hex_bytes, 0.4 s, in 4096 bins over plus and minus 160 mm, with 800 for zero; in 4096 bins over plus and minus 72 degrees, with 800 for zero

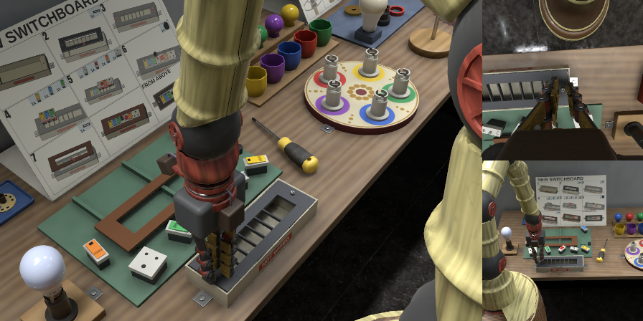R -49 692 504, -1 100 0, -64 -1 -76, 15. Camera 1533, -1 68 73, 100 1 0

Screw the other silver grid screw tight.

7EE7EC7FF8067FE5EDE41
